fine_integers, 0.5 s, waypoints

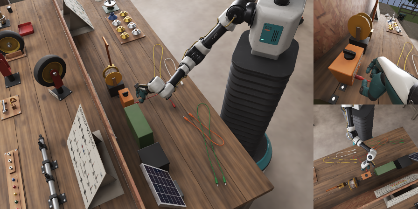R 386 -605 64, 34 -22 -92, -68 -73 -8, 10, tips 17 29 106, 18 65 107, 6 44 74, -10 40 66, -21 39 60. Base. Camera 1268 3 1313, -55 -31 -78, -43 90 -5
38607,-60464,6395,27856,-11230,6218,1040,1729,2896,10628,1777,6502,10728,632,4369,7409,-1007,4027,6579,-2112,3899,5965,0,0,0

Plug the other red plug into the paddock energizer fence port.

31596,-50256,7441,30571,-2770,6475,1044,1755,2832,10603,1803,6492,10707,630,4398,7366,-1014,4016,6551,-2082,3875,5974,11,-8,5
